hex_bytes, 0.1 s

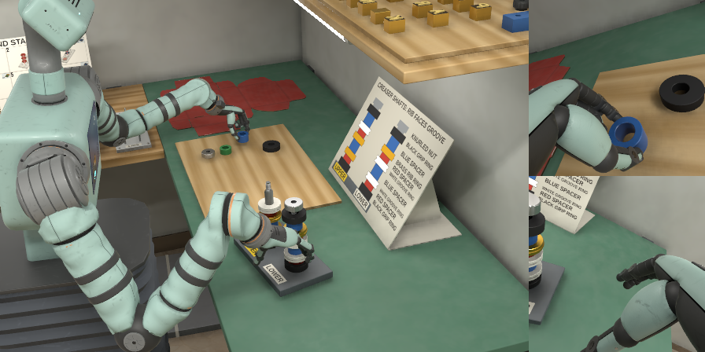R -12 798 1094, -5 94 34, 99 0 14, 81, tips 13 -10 103, 18 89 104, 3 90 105. L -121 919 1914, 29 93 -23, -63 0 -77, 19, tips 13 -15 104, 14 -57 105, 5 -36 59. Base. Camera 1765, -3 49 87, 100 6 0

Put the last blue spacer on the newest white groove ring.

8008008008008008000008008008008008008008008008008C383E7A57F4816838F43800800800800800800800800800800800800
